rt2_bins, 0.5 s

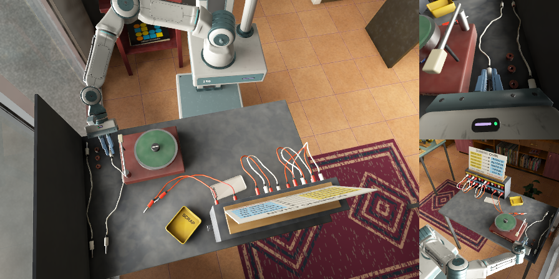R 490 -492 14, 78 15 -61, 19 -98 0, 11. Camera 882 -194 1020, -37 9 -93, 12 99 5

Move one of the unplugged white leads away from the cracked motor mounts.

0 128 128 149 128 128 128 254
